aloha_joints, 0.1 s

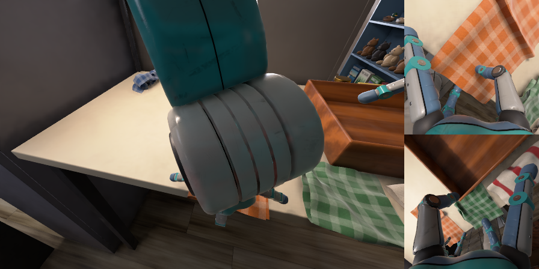R joints 81 69 -86 127 73 -71 -102, 416 -247 164, 26 0 -97, -97 0 -26, 60, tips 0 -36 123, 92 0 112, 0 37 123, -96 0 109. L joints 102 5 -121 112 -126 60 146, 323 19 16, 41 0 -91, 91 2 41, 35, tips 0 17 123, 96 0 109, 0 -31 124, -96 0 109. Torso joints 527. Base. Head 14 40. Camera 158 21 280, 74 19 -65, 25 -97 0
[1.775, 0.084, -2.109, 1.963, -2.206, 1.043, 2.554, 0.28, 0.000, 0.017, 0.123, 0.096, 0.000, 0.109, 0.000, -0.031, 0.124, -0.096, 0.000, 0.109, 1.417, 1.213, -1.493, 2.210, 1.281, -1.236, -1.782, 0.47, 0.000, -0.036, 0.123, 0.092, 0.000, 0.112, 0.000, 0.037, 0.123, -0.096, 0.000, 0.109, 0.527, 0.000, 0.000, 0.000, 0.248, 0.701]

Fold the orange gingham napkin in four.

[1.794, 0.075, -2.113, 1.971, -2.197, 1.034, 2.569, 0.24, 0.000, 0.012, 0.123, 0.097, 0.000, 0.108, 0.000, -0.031, 0.123, -0.097, 0.000, 0.109, 1.419, 1.214, -1.492, 2.211, 1.284, -1.238, -1.782, 0.48, 0.000, -0.037, 0.123, 0.096, 0.000, 0.108, 0.000, 0.037, 0.123, -0.097, 0.000, 0.108, 0.526, 0.000, 0.000, 0.000, 0.249, 0.700]
